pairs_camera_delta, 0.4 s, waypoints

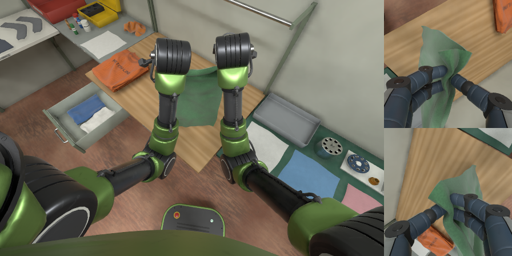R 117 -219 631, 6 13 99, -13 98 -13, 2, tips 0 -9 143, 12 10 145, -12 10 145. L -85 -195 617, -10 15 98, -26 -96 12, 4, tips 0 12 143, 12 -9 144, -12 -9 144. Base. Head 8 60. Camera 1719, 0 -50 -87

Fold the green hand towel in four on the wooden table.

R: position x=+0 y=+0 z=+0 grip=-2 thumb thumb_x=+0 thumb_y=+13 thumb_z=-6 index index_x=+0 index_y=-11 index_z=-4 middle middle_x=+0 middle_y=-10 middle_z=-4 | L: position x=+0 y=+0 z=+0 rotation rx=+0.0 ry=+0.0 rz=+0.0 grip=-4 thumb thumb_x=+0 thumb_y=-14 thumb_z=-7 index index_x=+0 index_y=+9 index_z=-4 middle middle_x=+0 middle_y=+9 middle_z=-4 | base forward=+0 left=+0 turn_left=+0.0 | head pan=-0.1 tilt=+0.0
